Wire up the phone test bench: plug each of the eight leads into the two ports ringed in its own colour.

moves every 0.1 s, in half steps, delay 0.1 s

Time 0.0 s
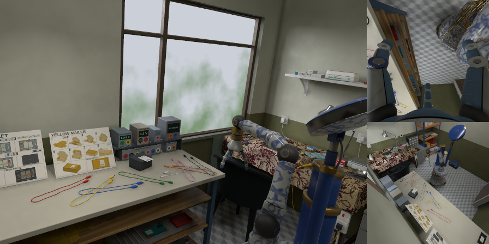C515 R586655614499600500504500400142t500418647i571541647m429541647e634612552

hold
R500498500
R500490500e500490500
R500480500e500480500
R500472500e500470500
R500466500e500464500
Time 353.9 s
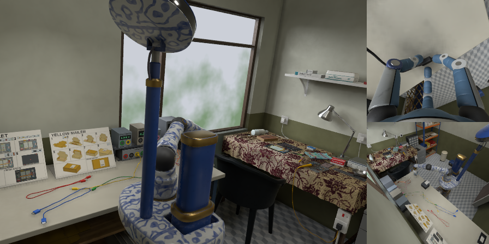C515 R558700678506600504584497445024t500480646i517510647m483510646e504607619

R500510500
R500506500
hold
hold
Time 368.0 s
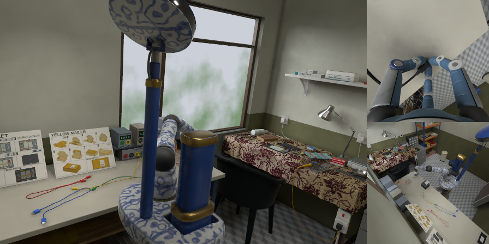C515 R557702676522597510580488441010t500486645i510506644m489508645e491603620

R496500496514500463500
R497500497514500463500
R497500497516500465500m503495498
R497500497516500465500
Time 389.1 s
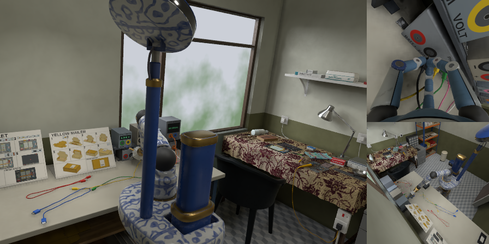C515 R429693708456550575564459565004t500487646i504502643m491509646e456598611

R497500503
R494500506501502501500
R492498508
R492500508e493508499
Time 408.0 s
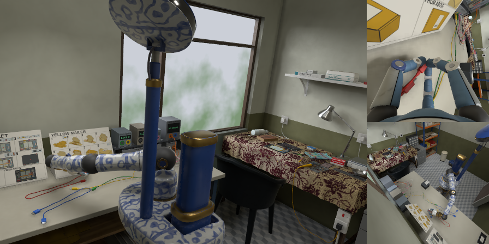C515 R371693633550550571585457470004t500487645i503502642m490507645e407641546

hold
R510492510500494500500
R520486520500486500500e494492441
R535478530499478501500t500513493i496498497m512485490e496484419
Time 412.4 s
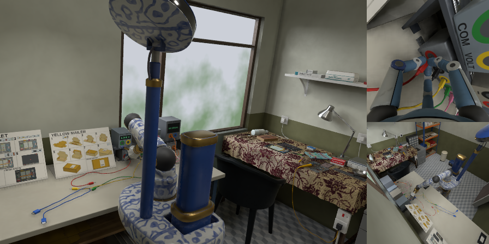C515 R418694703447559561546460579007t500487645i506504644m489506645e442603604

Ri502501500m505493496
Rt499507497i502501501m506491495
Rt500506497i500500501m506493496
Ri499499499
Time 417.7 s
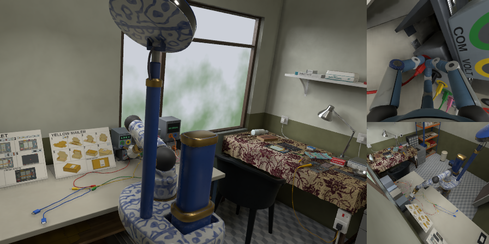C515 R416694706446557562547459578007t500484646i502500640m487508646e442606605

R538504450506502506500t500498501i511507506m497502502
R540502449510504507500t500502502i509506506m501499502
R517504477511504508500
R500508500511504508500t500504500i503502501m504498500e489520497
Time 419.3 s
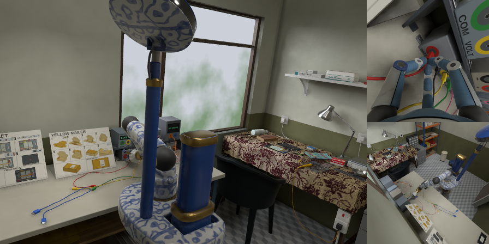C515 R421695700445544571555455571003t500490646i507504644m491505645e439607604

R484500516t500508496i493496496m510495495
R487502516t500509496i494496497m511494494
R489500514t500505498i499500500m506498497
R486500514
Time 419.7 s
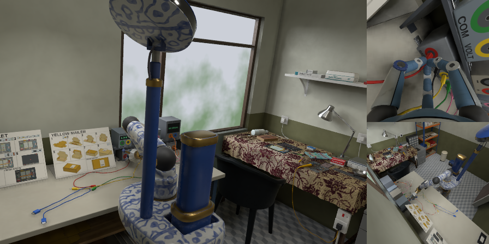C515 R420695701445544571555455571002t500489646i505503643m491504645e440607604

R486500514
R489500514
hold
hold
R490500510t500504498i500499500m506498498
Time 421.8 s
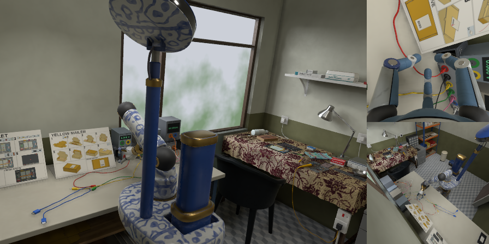C515 R413683666432559545523459588034t500475647i521512646m478513647e436585590

R450486417491466486500e490464456
R452488418491466483500e491468458
R452490418491466483500e490470456
R452492415493466484500e490474453
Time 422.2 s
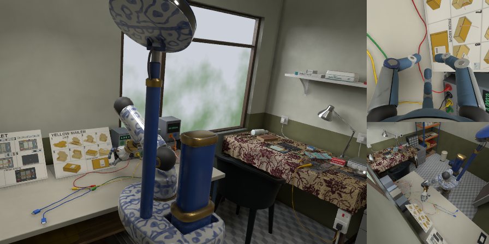C515 R404681649431567527500463593034t500475647i521512646m478513647e434577581

R453494417496468484500e489478455
R453498417497468483500e489480452
R452498418497468483500e487484453
R452498418497468483500e487488453
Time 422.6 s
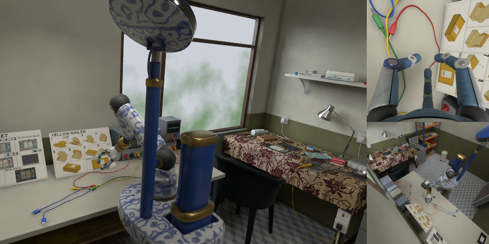C515 R393680628436577507471467590034t500475647i521512646m478513647e431572570

R450498417497468483500e487488451
R452500418500468483500e487492451
R452498418501468484500e487494448
R452498418501468484500
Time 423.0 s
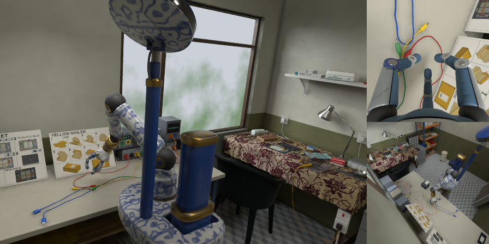C515 R383680610447584493447473580034t500475647i521512646m478513647e429570560

R452498415503470483500
R452498418504470484500
R450500417506468486500
R452502415506468486500
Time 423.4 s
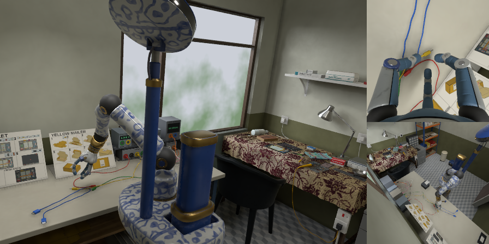C515 R373680592460590485427478565034t500475647i521512646m478513647e426569548

R452502415506468486500
R453502417507468484500
R452502415508470486500
R450504414510470487500
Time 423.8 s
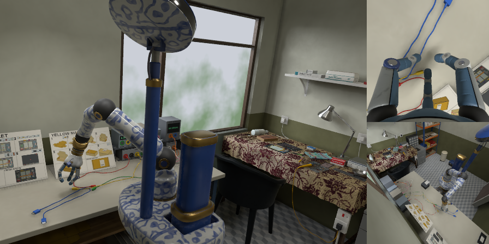C515 R364681575473595482413484547034t500475647i521512646m478513647e423572537

R452504415510468487500
R452504415510468490500
R453504414510470490500
R455506415513470490500
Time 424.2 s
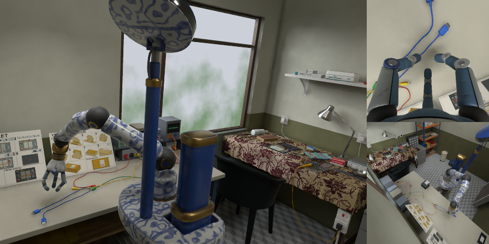C515 R353682555487598486403490521034t500475647i521512646m478513647e419579525

R456508422511472491500
R465518439508478494500
R477530458506484497500
R490534479
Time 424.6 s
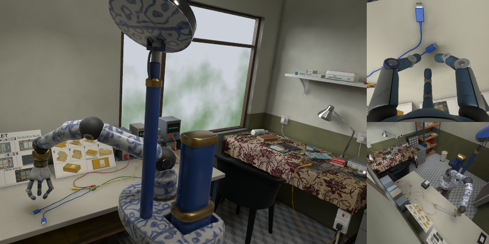C515 R345685540495600492400496502034t500475647i521512646m478513647e416588516

R497530494500498500500
R500518500
R500506500
hold
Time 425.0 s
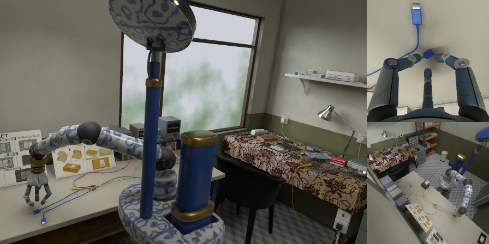C515 R344690538496600492400496500034t500475647i521512646m478513647e415593515

hold
hold
R499510501500498500500
R496524501500496500500
R494530500500494500500
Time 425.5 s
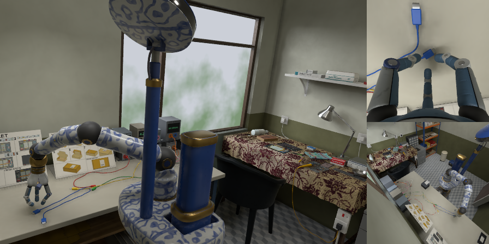C515 R344691538496600492400496500034t500475647i521512646m478513647e414593515

R494530500
R497528500500496500500
R497526500
R497520500500498503500
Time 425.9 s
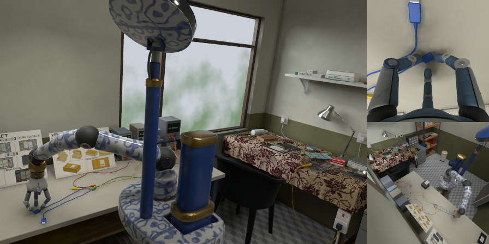C515 R343698538497600492400496496034t500475647i521512646m478513647e412598516

R500516500
R503512500
R500510500
hold
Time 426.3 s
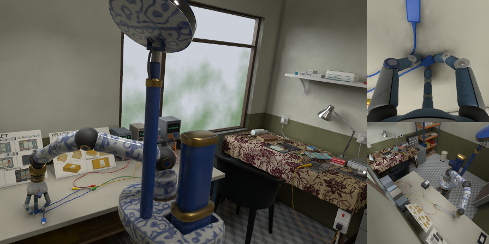C515 R343701538496600492400495495034t500475647i521513646m478513647e412600516

hold
R500504500
hold
hold
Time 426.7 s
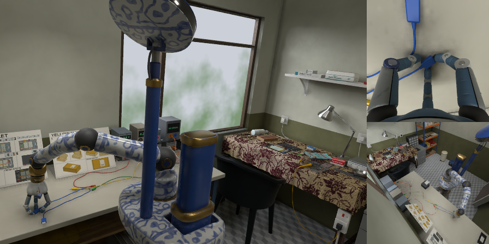C515 R343702538496600492400495495034t500475646i522512646m478512646e411600516

Rt500505500i496498500m504498500
hold
R500506500
Rt500502499i496498499m504498499
Rt500505498i493496497m507496497
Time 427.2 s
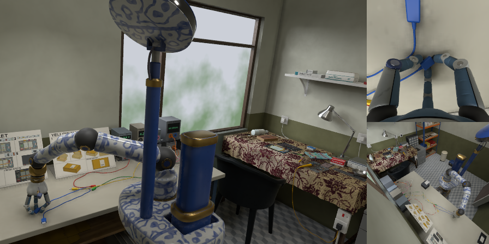C515 R343702538496600492400495495027t500479646i519511646m481511646e411600516

hold
hold
hold
hold
hold
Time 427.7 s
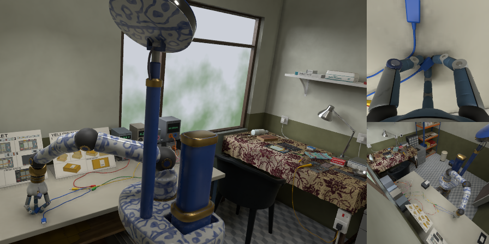C515 R343702538496600492400495495022t500481645i517510646m484510645e411600516

R500502503492500503500
R501502504479500510500
R503502506470500516500
R503502506469500517500
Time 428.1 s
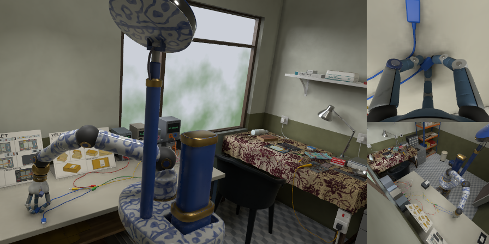C515 R343702538491598482401490496021t500481645i516510645m484510645e411598519

R503502506469500517500
R503502506466500517500
R503504506466500517500
R501504504466500517500
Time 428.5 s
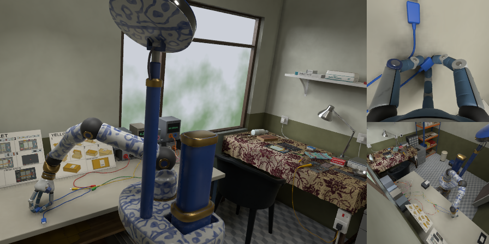C515 R343701539480589460403478500021t500482645i516510645m484510645e411594532

R503504503467500518500
R503506503467500518500
R501506504465500518500
R501506504465500518500
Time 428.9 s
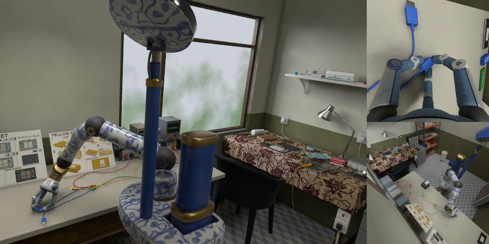C515 R343701539471576443406468505021t500483645i516510645m484510645e411595546

R501506504467502518500t500501500i495497498m504495498
R503506503467502518500
R501506501475500514500i498499499
R500504500487500507500
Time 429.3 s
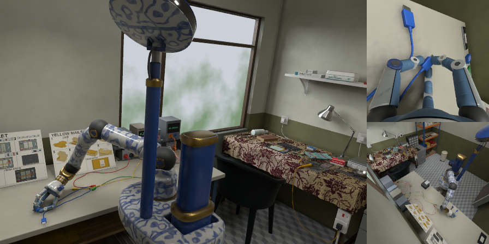C515 R344701540461553425411457516018t500482645i513508644m485511645e411603559

hold
Ri500501500m502494498
hold
R500502500t500505498i497499499m506491496
R500500500t500506498i495498498m507490495
R500498500t500510496i491495496m511487492
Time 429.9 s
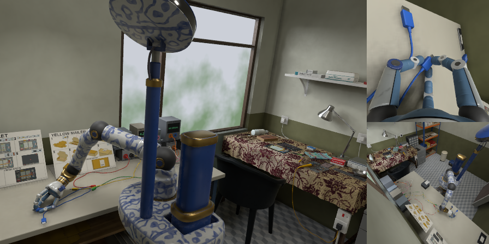C515 R344701540460550423412456517018t500482645i513508644m485510645e411605562

Rt500511495i491495495m512487491
hold
Ri493495496
R500498500
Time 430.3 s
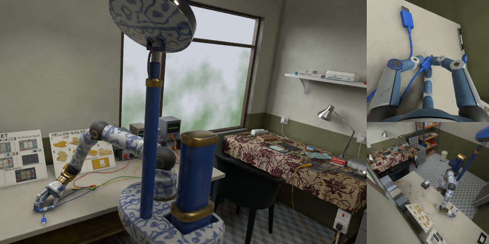C515 R344701540460550423412456517016t500482645i511508644m485509645e411605562

R500496500
R500490500
R500486500t500512494m511487492
R500480500
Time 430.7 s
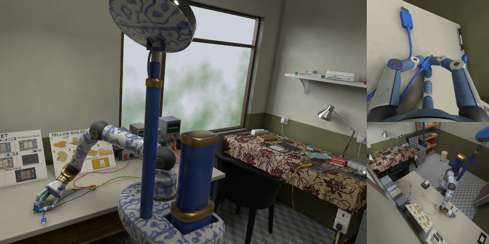C515 R344700540460550423412457517016t500482645i511507644m486509644e411604562

R500478500
R501478499
R500476500
R500482500
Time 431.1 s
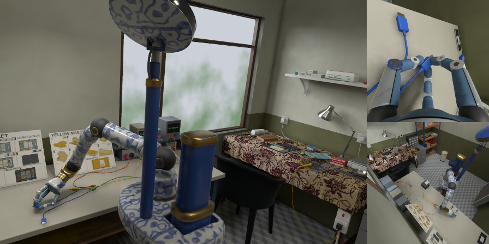C515 R344696540460550423412456517016t500482645i511507644m485509644e412600561

Ri494496497m511486492
hold
hold
R500510500
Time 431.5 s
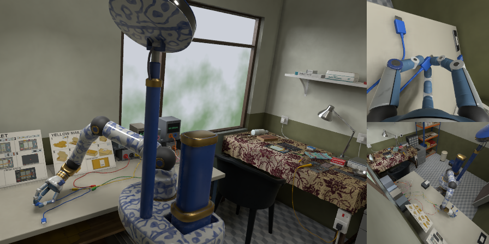C515 R344693540460550423412457517016t500482645i511507644m485508645e412599561

R500520500t499513493i496496497
R500526500
R501528501
R501524501t499512494i496496498m512486491
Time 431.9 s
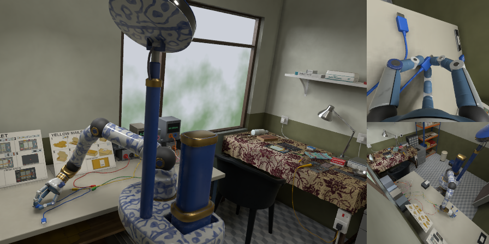C515 R344697540460550423412457517016t500482645i511507644m485508645e411602561

R500518500
R500512500
R500508500
Rt499513494i496497498m510485492
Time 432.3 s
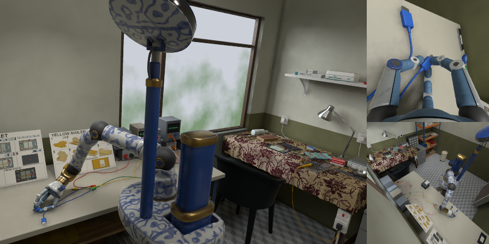C515 R344701540460550423412456517016t500482645i512507644m486509644e411605562

hold
R500504500
R500498500
R500490500
R500480500t499513494i497498498
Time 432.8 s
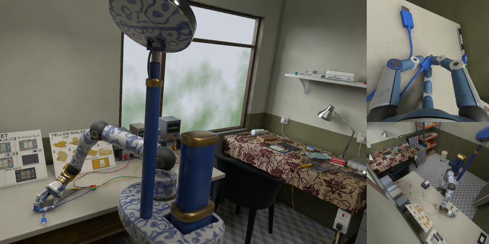C515 R344700540460550423412456517016t500482645i511507644m485508645e411605562

R500474500t499513494i498498498m512485491
R501472499
R501474499
R500480500
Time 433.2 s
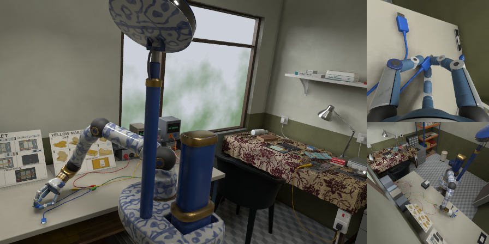C515 R344695540460550423412456517016t500482645i511507644m485508645e412601561

R499488501
Rt499513493i499498499
Rt499514494
Rt499513494
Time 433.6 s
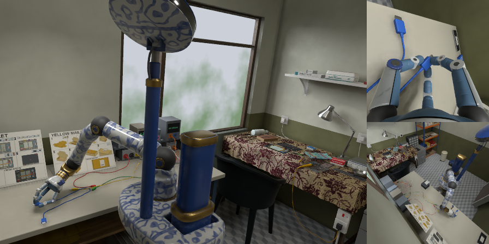C515 R344693540460550423412457517017t500482645i512507644m485508645e412599561

Rt499518491i495495497m515483488
R501496499t499524485i486490491m523479480
R501494499t499525485i485490491m524479479
R500490500t499525485m525478479
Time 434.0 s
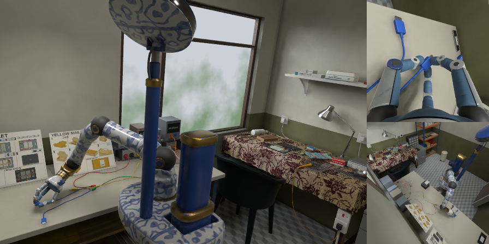C515 R344693540460550423412456517015t500483645i511507644m485508644e412599561

R500490500t499524486
R501488501t499523486
R500488500t499523486
R500492500t499523486i487490490
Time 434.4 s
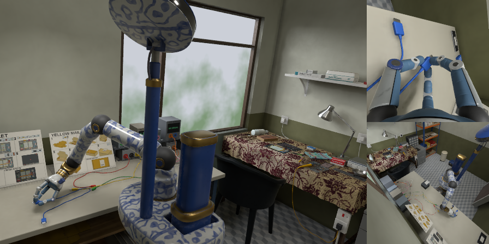C515 R344690540460550423412457517015t500483645i511506644m486508644e413597561

Rt499523486
Rt499523487i487491491m524477479
Rt499523487
Rt499523486
Rt499523486
R500498503t499522487i488492492m521478481
R500486511t499521488i490492493m520478483
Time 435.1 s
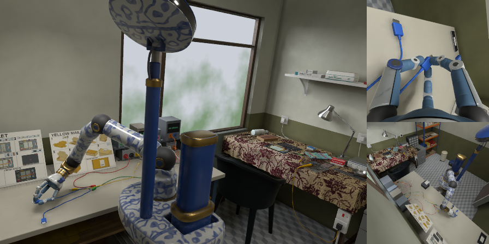C515 R344690540460550423412457517015t500483645i511506644m486508644e413596561

R500472523499502501500t499521488i491493494m520479483
R500454537499504501500t498520488i492493494m519479483
R499440549499504499500t498520489i492494495m519479484
R497430557499506499500t498520489i493494495m518479484
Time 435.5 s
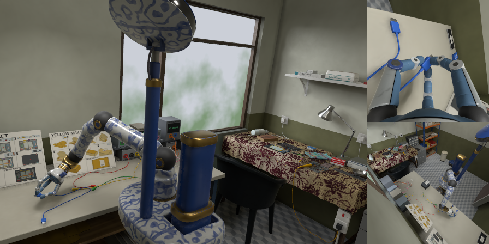C515 R344682546459550424412456519015t500483645i511506644m486508644e415593562

R497426559499506501500t498520489
R499424558499506501500t498520489
R499424558499506501500t498520489i494494496
R496420555497506503500t498520489i494495496
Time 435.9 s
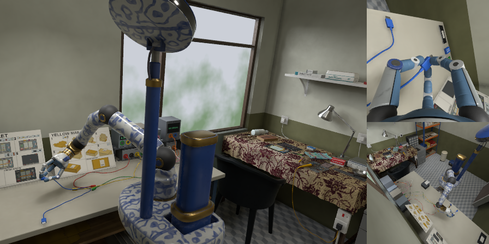C515 R343667558455549426413456524015t500483645i511507644m486508644e420585566

R496418555496506501500t498520489
R494420554496506501500t498520489
R493420552496506504500t498519489m517479485
R493418550496508504500t498519489
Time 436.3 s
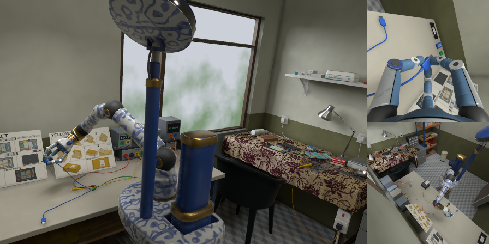C515 R342649570451547427415456529015t500483645i511507644m486508644e425580569

R494416548493508504500t498519489m518479484
R493416544493508504500t498520489
R493416544494508506500t498520489
R496414538494508506500t498520489
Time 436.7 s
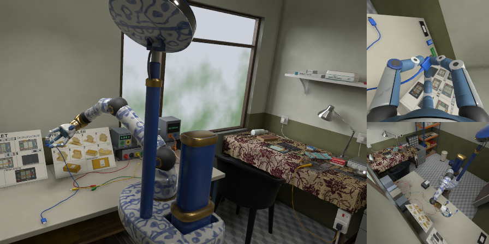C515 R341633579446543428417455534015t500483645i511507644m486508644e429577572

R499412533492508506500t498519489
R500408525490508507500t498519489
R501406521492508508500t498520489
R503404514492510508500t498520489
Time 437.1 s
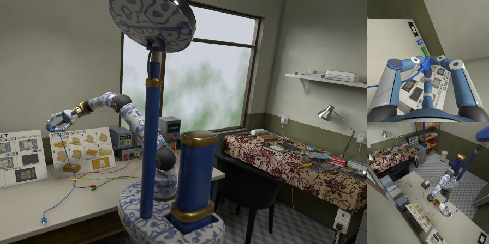C515 R340614587440537429421454542015t500483645i511507644m486508644e433573575

R507406507492510508500t498520489
R510404501492510508500t498519489
R510406499490510510500t498519489
R510404496490510510500t498520489
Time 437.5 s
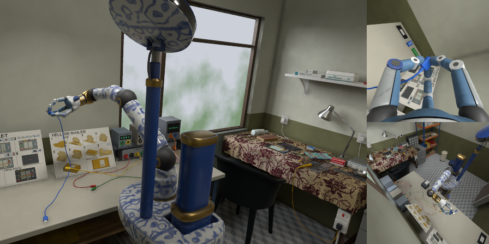C515 R342590589433529432428452551015t500483645i511507644m486508644e439567573

R514406494490512510500t498520489i495495496
R517406494490514513500t498520489
R521406493487514516500t498519489
R523408491487516516500t498520489
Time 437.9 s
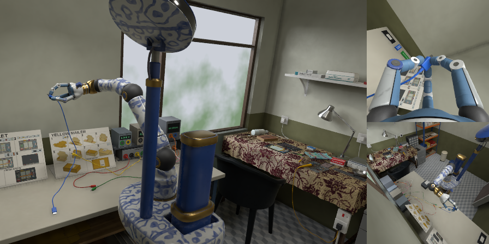C515 R345570587424518437438451561015t500483645i511507644m486508644e446559569

R527410490487518518500t498520489
R533410487487520521500t498520489
R537412486486522523500t498520489i495495497
R537414486486524523500t498520489
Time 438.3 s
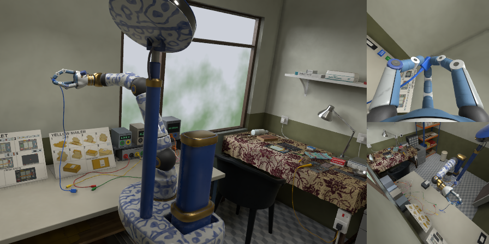C515 R350552586416503445452450572015t500483645i511507644m486508644e458549561

R538416487487524524500t498520489
R537420486489524523500t498520489
R533428487490522521500t498520489
R524446490494516517500t498520489
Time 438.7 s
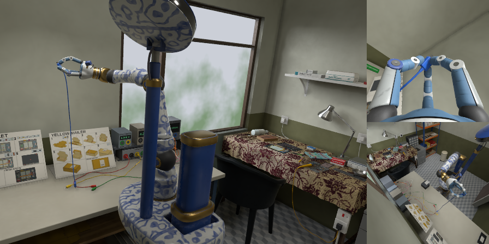C515 R358532583409481464477451584015t500483645i511507644m486508644e472543551

R516464496497510511500t498520489
R507482499t498520489
Rt498520489
Rt498520489
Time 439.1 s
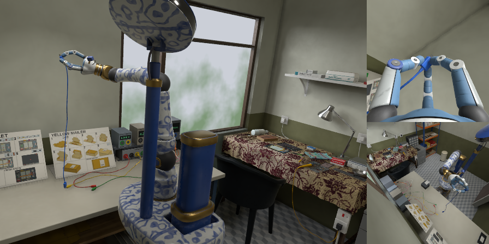C515 R361525582408474470485451586015t500483645i511507644m486508644e478541546

Rt498520489
R500498500t498520489
Rt498520489
Rt498520489
